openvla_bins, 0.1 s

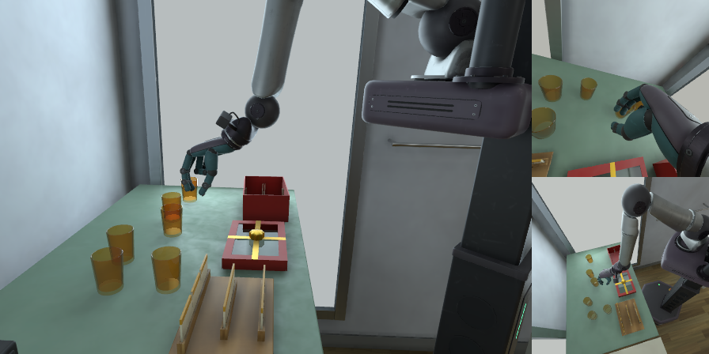R -163 25 779, -23 96 14, -89 -27 37, 20, tips 15 30 125, 24 64 125, 6 64 125, -10 40 66, -22 39 60. Base. Camera 1210, 3 -96 -28

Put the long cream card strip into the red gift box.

131 135 111 132 121 124 52 128 128 128 128 128 128 128 128 128 128 128 128 128 128 128 128 128 128
